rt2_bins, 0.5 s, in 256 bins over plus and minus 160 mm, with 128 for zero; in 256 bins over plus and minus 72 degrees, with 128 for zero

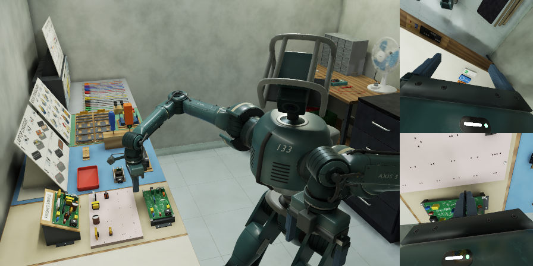R 415 -408 66, 1 -1 -100, -20 -98 0, 4. L 350 366 317, 0 0 -100, 0 100 0, 110. Base. Camera 869 710 865, -51 -75 -43, -83 56 0

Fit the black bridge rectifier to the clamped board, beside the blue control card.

0 109 170 128 128 128 219 255 128 128 128 128 128 128 0 128 128 128
